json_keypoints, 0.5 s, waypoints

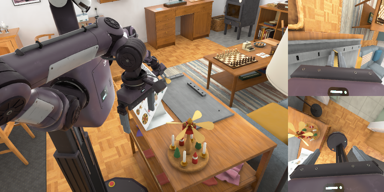R 292 -163 1242, 0 0 -100, -50 -87 0, 110. L 308 800 826, 43 31 -85, 75 40 53, 11. Base. Camera 406 -627 1651, -16 81 -57, 99 13 -9
{"right": {"points": [292.5, -162.6, 1362.1, 324.6, -106.7, 1241.8, 259.9, -219.4, 1242.3]}, "left": {"points": [255.7, 763.1, 927.6, 319.0, 806.5, 834.1, 296.1, 794.2, 817.9]}, "base": [0.0, 0.0, 0.000]}

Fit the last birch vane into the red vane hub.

{"left": {"points": [255.8, 763.1, 956.9, 319.7, 804.5, 863.0, 297.5, 793.3, 847.5]}, "base": [0.1, -0.2, 0.000]}
